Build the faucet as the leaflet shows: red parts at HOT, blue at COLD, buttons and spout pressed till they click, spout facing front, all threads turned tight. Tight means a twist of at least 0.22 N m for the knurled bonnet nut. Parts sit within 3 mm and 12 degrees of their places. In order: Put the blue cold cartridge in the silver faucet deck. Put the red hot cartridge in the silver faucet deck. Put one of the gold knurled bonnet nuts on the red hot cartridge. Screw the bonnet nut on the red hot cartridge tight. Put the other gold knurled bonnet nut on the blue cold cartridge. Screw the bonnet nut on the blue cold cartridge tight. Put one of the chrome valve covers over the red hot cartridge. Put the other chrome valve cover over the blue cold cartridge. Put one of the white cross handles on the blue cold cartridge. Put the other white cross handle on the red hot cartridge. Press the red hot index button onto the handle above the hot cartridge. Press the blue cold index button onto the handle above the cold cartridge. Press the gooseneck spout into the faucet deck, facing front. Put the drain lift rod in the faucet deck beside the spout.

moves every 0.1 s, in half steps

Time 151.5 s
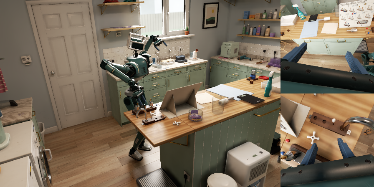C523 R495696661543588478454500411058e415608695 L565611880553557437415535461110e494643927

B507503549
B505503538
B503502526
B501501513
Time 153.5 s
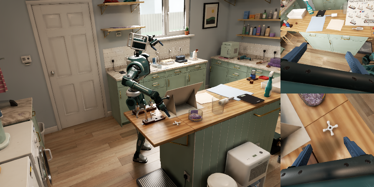C523 R550709628552585509515501401090e463643667 L556611893562557445422535448110e480643929

R580552483496488500500
R571548492496490500500
R553538497
R534526499498496500500
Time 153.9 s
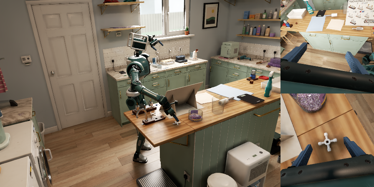C523 R564719626551585513523501403090e482655667 L556611893562557446422535448110e480643929

R518512498
R506504499
hold
hold
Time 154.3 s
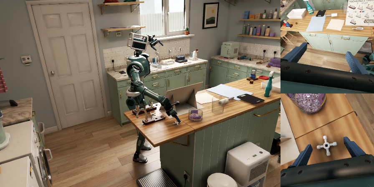C523 R567721625551585513524500403090e485656668 L556611893562557446422535448110e480643929

hold
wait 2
R498500498
hold
hold
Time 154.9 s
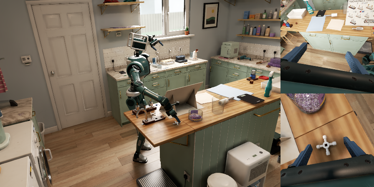C523 R566721625551585512524500403090e485656668 L556611893562557446422535448110e480643929

hold
R501512510
R502524518500498500500
R501536512
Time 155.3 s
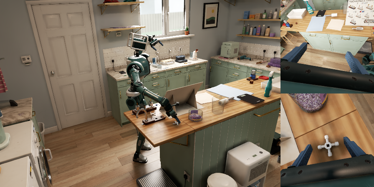C523 R567723627551585513524500403090e484657668 L556611893562557446422535448110e480643929

R500542504
R500538500
R500528500
hold
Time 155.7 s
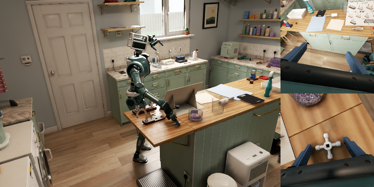C523 R567731628551585513525500403090e487660669 L556611893562557446422535448110e480643929

R500504500
hold
hold
R500500500500500500460
R500500500500500500460
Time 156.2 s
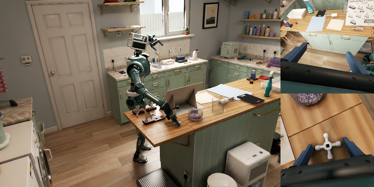C523 R567732628551585513525500403081e487661669 L556611893562557446422535448110e480643929

R500500500500500500460
R500500500500500500460
R500500500500500500490
R500500500500500500490
R500500500500500500490
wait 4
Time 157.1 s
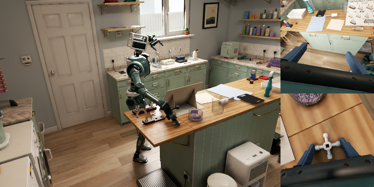C523 R567732628551585513525500403071e487661669 L556611893562557446422535448110e480643929

R498482500
R494464499
R474450498500504500500
R454444498502506500500
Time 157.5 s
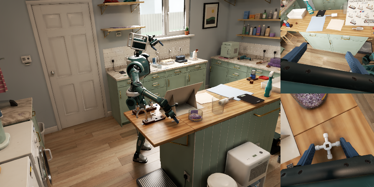C523 R563723627551585512523499403071e482657668 L556611893562557446422535448110e480643929

R434438500502510500500
R425436507502512500500
R422440521502516500500
R423446535502520498500
